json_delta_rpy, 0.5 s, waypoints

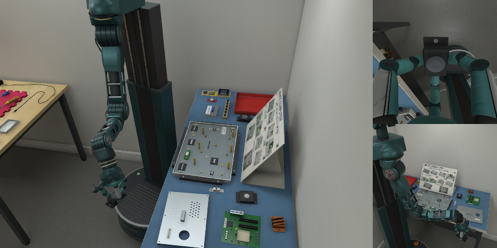R 446 247 62, 4 1 -100, -50 -86 -3, 41, tips 0 -29 151, 28 16 151, -22 12 151. Base. Camera 930 956 1043, -65 -45 -62, -54 84 -5

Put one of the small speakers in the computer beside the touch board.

{"arm": {"position": {"x": 0.4, "y": 1.4, "z": 0.0}, "rotation": {"roll": -0.1, "pitch": 0.0, "yaw": 0.0}, "grip": 0.18, "thumb": {"thumb_x": 1.0, "thumb_y": 31.9, "thumb_z": -17.8}, "index": {"index_x": -36.0, "index_y": -30.0, "index_z": -29.0}, "middle": {"middle_x": 26.0, "middle_y": -11.0, "middle_z": -13.0}}, "base": {"forward": -27.5, "left": 1.1, "turn_left": -4.4}}
